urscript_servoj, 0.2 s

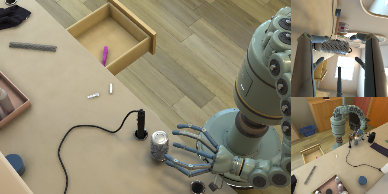R joints -44 27 -28 16 126 -33 15, 466 310 1003, 89 -45 -5, -29 -65 70, 117, tips 0 -65 191, 61 -20 191, 38 52 191, -38 52 192, -62 -20 191. Torso joints 190. Camera 639 848 2222, -7 -51 -86, -100 10 2
servoj([-0.7682, 0.4703, -0.4801, 0.2780, 2.1950, -0.5806, 0.2686])
rq_move(91)
set_thumb([0.000, -0.065, 0.191])
set_index([0.061, -0.020, 0.191])
set_middle([0.038, 0.052, 0.191])
set_ring([-0.038, 0.052, 0.192])
set_little([-0.062, -0.020, 0.191])
set_torso([0.190])

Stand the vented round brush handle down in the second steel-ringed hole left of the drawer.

servoj([-0.8160, 0.4426, -0.4947, 0.2803, 2.2833, -0.5847, 0.2198])
rq_move(90)
set_thumb([0.000, -0.064, 0.191])
set_middle([0.039, 0.053, 0.191])
set_ring([-0.038, 0.053, 0.192])
set_little([-0.061, -0.020, 0.191])
